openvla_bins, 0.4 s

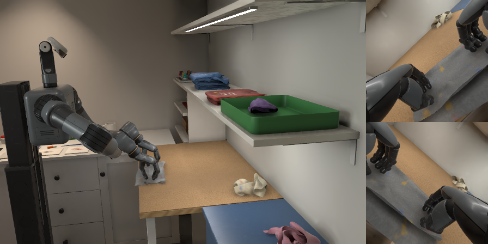R -163 266 1642, 7 97 22, 99 -10 13, 16, tips 17 31 123, 25 63 124, 6 63 124, -14 63 121. L -173 226 1816, 7 97 23, -100 7 2, 16, tips 17 -31 124, 25 -63 125, 6 -63 124, -14 -63 121. Base. Camera 1463, -4 -97 -22

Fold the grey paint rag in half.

128 129 128 128 128 128 41 128 128 128 128 128 128 128 128 128 128 128 128 128 130 128 128 128 128 43 128 128 128 128 128 128 128 128 128 128 128 128 128 128 128
